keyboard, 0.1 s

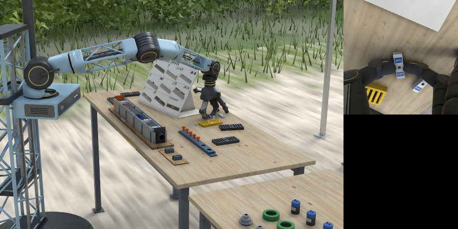R 203 922 2916, 1 100 1, 62 -2 78, 11, tips 0 -21 157, 30 119 162, 0 14 160, -30 121 160. Base. Camera 925, 0 30 96, 100 0 0

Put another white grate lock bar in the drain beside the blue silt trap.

> d7 r9 s6 x11 index 0 3 -3 ring 0 2 -2
